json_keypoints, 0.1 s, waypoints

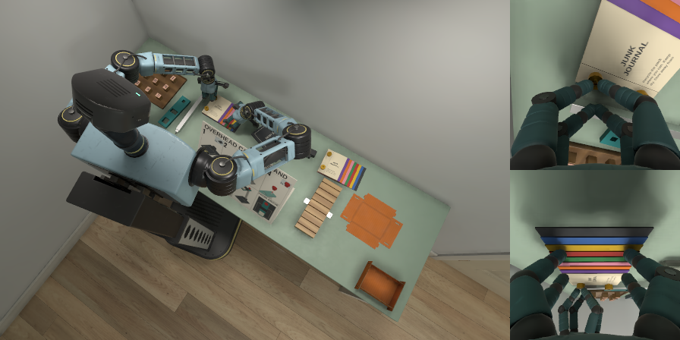R 453 -74 790, 13 56 -82, -98 21 0, 69, tips 18 -43 131, 19 43 131, -19 44 131, -19 -44 131. L 515 66 800, -1 8 -100, -99 -15 0, 4, tips 19 10 128, 19 -10 128, -19 -5 130, -19 5 130. Base. Camera -109 -419 2009, 27 12 -95, 35 -94 -2
{"right": {"points": [437.8, -141.1, 888.3, 496.7, -83.1, 790.5, 409.4, -64.0, 790.2], "thumb": [18.3, -42.8, 131.4], "index": [18.6, 42.8, 130.6], "middle": [-18.6, 44.5, 131.5], "ring": [-18.6, -44.5, 131.2]}, "left": {"points": [515.6, 56.8, 919.9, 502.7, 64.3, 800.3, 526.4, 67.8, 800.3], "thumb": [19.1, 10.4, 128.5], "index": [18.6, -9.7, 128.4], "middle": [-18.6, -4.6, 129.7], "ring": [-18.6, 4.6, 129.8]}, "base": [0.0, 0.0, 0.000]}

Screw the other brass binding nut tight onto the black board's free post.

{"right": {"points": [437.6, -140.4, 882.7, 498.2, -83.8, 784.3, 407.3, -63.6, 784.0], "thumb": [19.0, -44.7, 131.6], "index": [18.6, 45.0, 130.9], "middle": [-18.6, 44.9, 131.5], "ring": [-18.6, -43.9, 131.2]}, "left": {"points": [521.4, 55.6, 915.3, 517.5, 68.6, 795.7, 534.9, 58.7, 795.7], "thumb": [18.8, -13.6, 113.6], "index": [18.6, 26.2, 101.5], "middle": [-18.6, 32.3, 96.8], "ring": [-18.6, -33.4, 96.9]}, "base": [-0.2, 0.2, 0.000]}
